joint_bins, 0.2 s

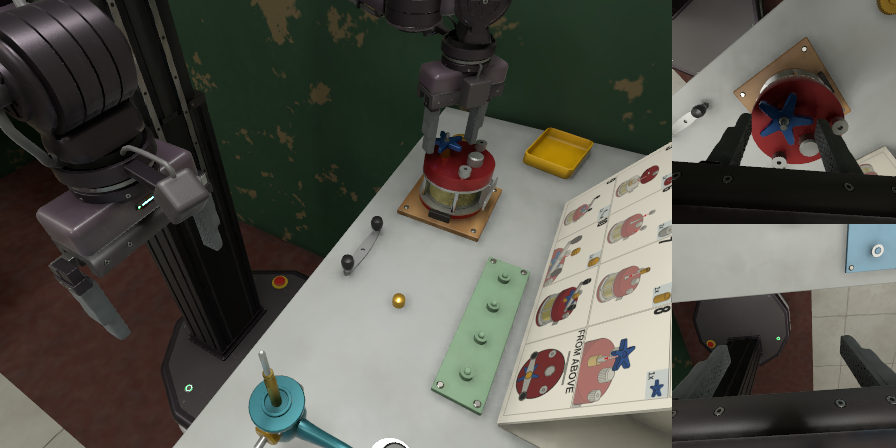R joints -49 -8 9 133 -14 -83 2, 209 -243 177, 0 0 -100, 0 -100 0, 110. L joints -16 4 -17 106 45 -89 112, 343 190 127, 0 0 -100, 65 76 0, 63. Torso joints 915. Base. Camera 485 -369 489, -39 60 -70, 86 51 -3

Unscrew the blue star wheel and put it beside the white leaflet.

128 128 128 128 128 128 128 255 121 128 135 133 89 129 72 145 128 128 128 128
